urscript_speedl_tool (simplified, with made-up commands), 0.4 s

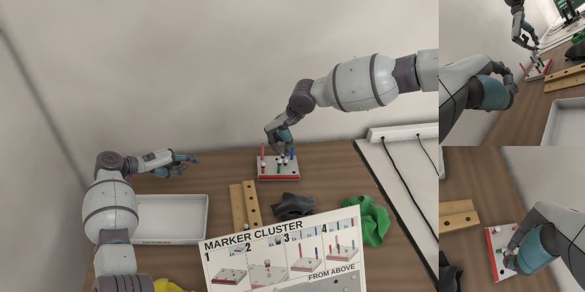R 179 783 835, 21 96 -17, -68 27 68, 3, tips 22 41 153, 24 73 155, 9 56 78. L -199 809 771, 42 87 27, -74 49 -46, 0, tips 44 -96 117, 40 -136 150, 8 -50 80. Base. Camera 931, -4 66 75, 100 6 0

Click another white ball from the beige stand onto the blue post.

right: speedl(in_tool([-0.130, 0.027, -0.005, 0.00, 0.00, 0.00]), a=5)
right: rq_move(255)
right: set_thumb([0.000, 0.000, 0.000])
right: set_index([0.000, 0.000, 0.000])
right: set_middle([0.000, 0.000, 0.000])
left: speedl(in_tool([0.000, 0.000, 0.000, 0.00, 0.00, 0.00]), a=5)
left: rq_move(255)
left: set_thumb([0.000, 0.000, 0.000])
left: set_index([0.000, 0.000, 0.000])
left: set_middle([0.000, 0.000, 0.000])
set_base([0.000, 0.000, 0.000])
